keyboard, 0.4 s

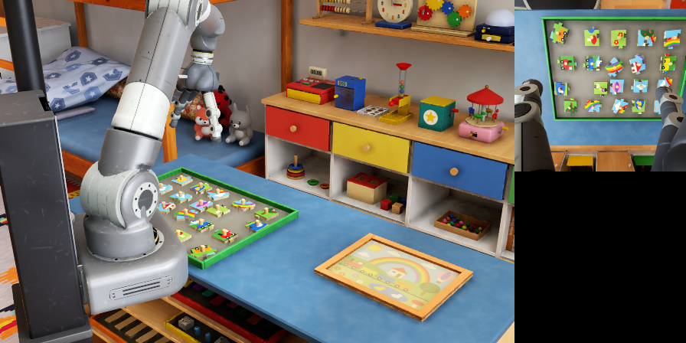R -181 550 1611, -15 98 -16, -71 1 71, 152, tips 0 -93 176, 30 125 157, 0 90 178, -30 125 157. Base. Camera 845, -1 39 92, 100 2 0

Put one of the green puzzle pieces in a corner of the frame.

> a31 r1 w27 k1 q2 j1
